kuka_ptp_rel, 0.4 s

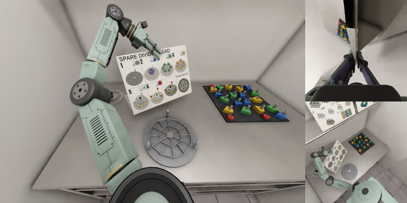R joints -40 102 59 53 47 98 17, 821 -43 323, 0 -80 -60, 77 38 -51, 3. Torso joints 593. Base. Camera 239 -2 508, 73 -2 -68, -2 -100 0

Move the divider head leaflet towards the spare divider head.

PTP_REL {A1 -3.83, A2 -6.16, A3 1.64, A4 8.78, A5 2.21, A6 -4.72, A7 0.46}
GRIP(0.0)
